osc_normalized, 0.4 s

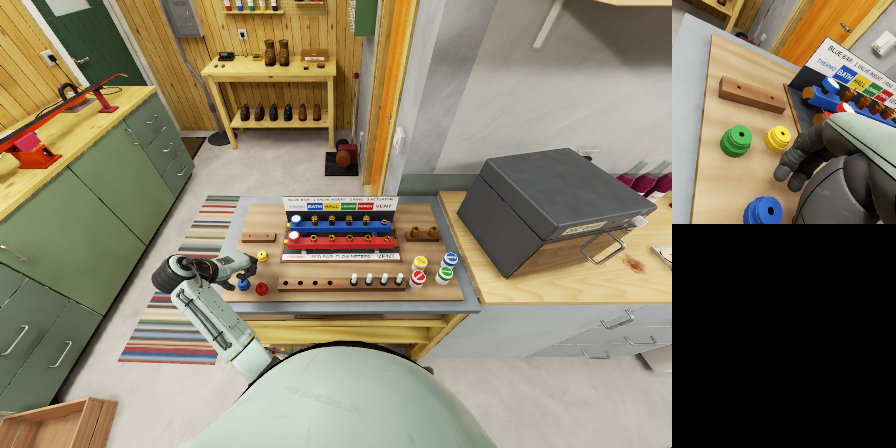R 464 373 949, 0 -1 -100, 89 -45 1, 52, tips 20 21 149, 30 91 150, 8 91 150, -13 49 80. Base. Head 7 49. Camera 108 10 1680, 65 8 -75, 12 -99 0

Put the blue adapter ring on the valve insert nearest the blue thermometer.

[0.000, 0.002, -0.111, 0.000, 0.000, 0.000, 0.27, 0.004, 0.037, -0.001, 0.000, -0.027, 0.000, 0.000, -0.034, 0.000, 0.000, 0.000, 0.000, 0.000, 0.000, 0.000, 0.000, 0.000]
